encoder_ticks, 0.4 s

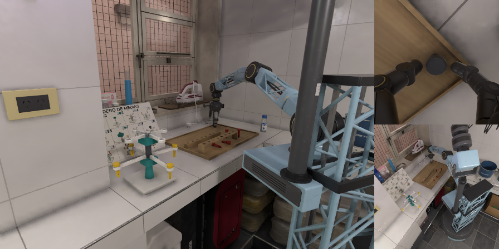R joints 12 65 21 48 -22 66 27, 987 -70 51, 6 -3 -100, 93 -36 7, 47, tips 0 -36 176, 30 125 157, 0 34 178, -30 124 157. Torso joints 501. Base. Camera -502 727 503, 90 -34 -27, -35 -94 1
2183,2790,2284,2591,1796,2802,2351,47,0,-36,176,30,125,157,0,34,178,-30,124,157,501,0,0,2048

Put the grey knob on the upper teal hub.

2183,2793,2283,2593,1796,2796,2352,26,0,-24,174,30,120,161,0,17,175,-30,119,161,501,0,0,2048
